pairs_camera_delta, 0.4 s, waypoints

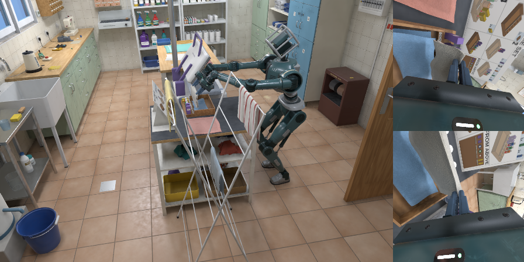R -22 -402 2467, -67 68 31, -73 -51 -45, 4. L 10 -305 2300, -67 68 30, -73 -51 -45, 6. Base. Camera 1134, -4 -85 -52

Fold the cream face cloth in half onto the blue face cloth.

R: position x=+0 y=+0 z=+0 rotation rx=+0.0 ry=-0.1 rz=+0.2 grip=-4 | L: position x=+0 y=+0 z=+0 rotation rx=+0.0 ry=-0.1 rz=+0.0 grip=+2 | base forward=+0 left=+0 turn_left=+0.0
